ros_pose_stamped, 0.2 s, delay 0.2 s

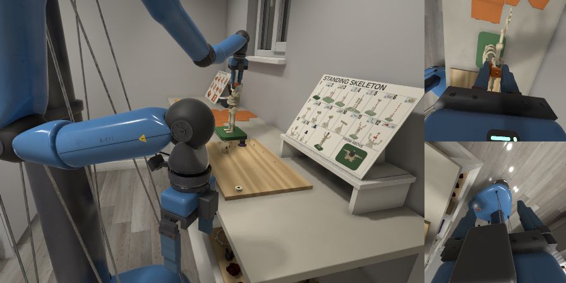R 306 -235 138, -1 0 -100, -38 -92 0, 94. L 347 785 302, -8 20 -98, 93 37 0, 27. Base. Camera 381 -577 466, -11 93 -35, 99 12 2
right_pose: {position: {x: 0.3060, y: -0.2347, z: 0.1382}, orientation: {x: 0.981, y: -0.196, z: -0.003, w: 0.002}}
right_gripper: {position: 0.0940}
left_pose: {position: {x: 0.3474, y: 0.7854, z: 0.3018}, orientation: {x: -0.558, y: -0.823, z: -0.062, w: 0.090}}
left_gripper: {position: 0.0270}
base: {forward: 0.0000, left: 0.0000, turn_left: 0.000}

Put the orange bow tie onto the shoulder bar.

right_pose: {position: {x: 0.3061, y: -0.2349, z: 0.1382}, orientation: {x: 0.981, y: -0.196, z: -0.003, w: 0.002}}
left_pose: {position: {x: 0.3452, y: 0.7903, z: 0.3026}, orientation: {x: -0.558, y: -0.823, z: -0.057, w: 0.091}}
left_gripper: {position: 0.0005}
base: {forward: -0.0001, left: 0.0002, turn_left: 0.000}
